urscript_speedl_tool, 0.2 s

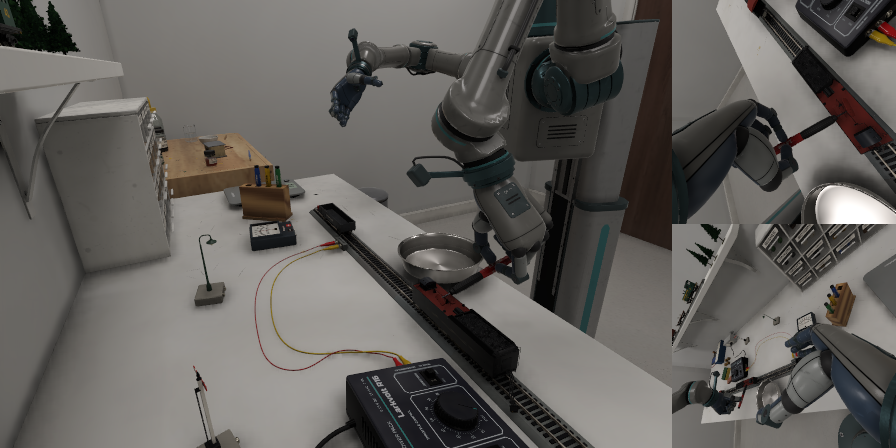R 43 83 943, 34 20 -92, -84 50 -20, 93, tips 15 -10 122, 21 103 119, 4 105 123, -13 105 119, -28 101 98. L 217 287 502, 8 90 42, -48 -33 81, 0, tips 20 -36 104, 22 -56 103, 7 -32 69, -8 -28 65, -17 -31 57. Camera 364, -2 38 92, 100 5 0

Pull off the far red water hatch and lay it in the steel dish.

speedl(in_tool([0.000, 0.000, 0.000, 0.00, 0.00, 0.00]), a=5) # right
rq_move(0) # right
set_thumb([0.000, 0.000, 0.000]) # right
set_index([0.000, 0.000, 0.000]) # right
set_middle([0.000, 0.000, 0.000]) # right
set_ring([0.000, 0.000, 0.000]) # right
set_little([0.000, 0.000, 0.000]) # right
speedl(in_tool([0.012, -0.001, -0.003, 0.00, 0.00, 0.00]), a=5) # left
rq_move(254) # left
set_thumb([0.000, 0.000, 0.000]) # left
set_index([0.000, 0.000, 0.000]) # left
set_middle([0.000, 0.000, 0.000]) # left
set_ring([0.000, 0.000, 0.000]) # left
set_little([0.000, 0.000, 0.000]) # left
